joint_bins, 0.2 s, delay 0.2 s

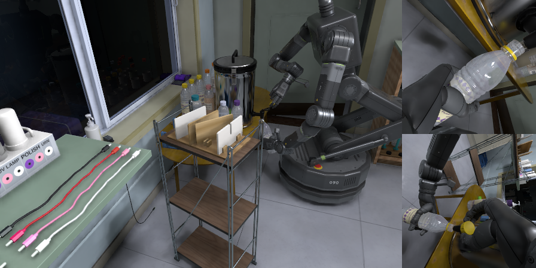R joints 54 23 -94 130 -6 -81 19, 336 36 572, 48 -15 -86, 30 95 0, 23, tips 15 27 124, 24 65 125, 6 67 125, -10 43 56, -22 42 51. L joints 29 24 -72 52 6 39 117, 348 19 353, -17 -98 -11, -93 12 34, 27, tips 17 -22 124, 24 -73 128, 5 -54 117, -13 -56 118, -28 -91 108. Torso joints 98. Base. Camera 519 1562 1278, 14 -85 -51, -99 -12 -6

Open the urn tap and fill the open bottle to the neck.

126 131 127 121 125 138 130 22 128 128 128 128 128 128 128 128 128 128 128 128 128 128 128 128 128 128 128 128 128 128 30 128 128 128 128 128 128 128 128 128 128 128 128 128 128 128 128 128 128 128
